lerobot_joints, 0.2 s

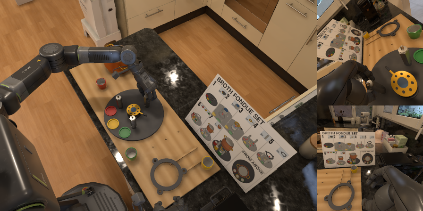R joints 118 99 -108 139 68 -59 82, 366 -311 229, 22 48 -85, 91 -42 0, 35, tips 15 21 124, 24 71 125, 6 72 125, -10 40 66, -22 39 60. L joints 78 36 -81 68 107 -63 -49, 566 154 100, -1 0 -100, -29 96 0, 22, tips 13 -28 124, 24 -65 125, 5 -65 125, -10 -42 56, -22 -42 51. Torso joints 387. Base. Camera 244 -437 1074, 30 45 -84, 84 -55 0
{"right_j1.pos": 118.3, "right_j2.pos": 99.4, "right_j3.pos": -108.4, "right_j4.pos": 138.9, "right_j5.pos": 68.5, "right_j6.pos": -59.2, "right_j7.pos": 81.9, "right_grip.pos": 37, "right_thumb_x.pos": 14.9, "right_thumb_y.pos": 21.3, "right_thumb_z.pos": 124.4, "right_index_x.pos": 24.1, "right_index_y.pos": 71.5, "right_index_z.pos": 125.1, "right_middle_x.pos": 6.2, "right_middle_y.pos": 71.5, "right_middle_z.pos": 125.0, "right_ring_x.pos": -9.9, "right_ring_y.pos": 40.0, "right_ring_z.pos": 66.1, "right_little_x.pos": -21.5, "right_little_y.pos": 39.3, "right_little_z.pos": 59.7, "left_j1.pos": 78.4, "left_j2.pos": 36.0, "left_j3.pos": -80.6, "left_j4.pos": 68.1, "left_j5.pos": 107.4, "left_j6.pos": -62.6, "left_j7.pos": -48.6, "left_grip.pos": 23, "left_thumb_x.pos": 13.1, "left_thumb_y.pos": -28.1, "left_thumb_z.pos": 124.2, "left_index_x.pos": 23.8, "left_index_y.pos": -65.3, "left_index_z.pos": 125.2, "left_middle_x.pos": 5.5, "left_middle_y.pos": -64.9, "left_middle_z.pos": 124.8, "left_ring_x.pos": -10.4, "left_ring_y.pos": -42.1, "left_ring_z.pos": 55.8, "left_little_x.pos": -22.0, "left_little_y.pos": -42.0, "left_little_z.pos": 50.5, "t1.pos": 386.7, "forward.pos": 0.0, "left.pos": 0.0, "turn_left.pos": 0.0}

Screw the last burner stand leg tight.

{"right_j1.pos": 118.3, "right_j2.pos": 99.3, "right_j3.pos": -108.5, "right_j4.pos": 138.8, "right_j5.pos": 68.4, "right_j6.pos": -59.2, "right_j7.pos": 81.9, "right_grip.pos": 37, "right_thumb_x.pos": 15.0, "right_thumb_y.pos": 21.3, "right_thumb_z.pos": 124.4, "right_index_x.pos": 24.1, "right_index_y.pos": 71.5, "right_index_z.pos": 125.0, "right_middle_x.pos": 6.2, "right_middle_y.pos": 70.8, "right_middle_z.pos": 124.9, "right_ring_x.pos": -9.9, "right_ring_y.pos": 40.0, "right_ring_z.pos": 65.9, "right_little_x.pos": -21.3, "right_little_y.pos": 39.3, "right_little_z.pos": 59.7, "left_j1.pos": 80.2, "left_j2.pos": 41.2, "left_j3.pos": -85.7, "left_j4.pos": 80.8, "left_j5.pos": 92.7, "left_j6.pos": -50.5, "left_j7.pos": -15.7, "left_grip.pos": 31, "left_thumb_x.pos": 14.1, "left_thumb_y.pos": -23.1, "left_thumb_z.pos": 124.2, "left_index_x.pos": 23.8, "left_index_y.pos": -70.3, "left_index_z.pos": 125.2, "left_middle_x.pos": 5.5, "left_middle_y.pos": -69.9, "left_middle_z.pos": 124.8, "left_ring_x.pos": -10.4, "left_ring_y.pos": -40.1, "left_ring_z.pos": 57.8, "left_little_x.pos": -21.3, "left_little_y.pos": -41.1, "left_little_z.pos": 50.9, "t1.pos": 386.8, "forward.pos": 0.0, "left.pos": 0.0, "turn_left.pos": 0.0}
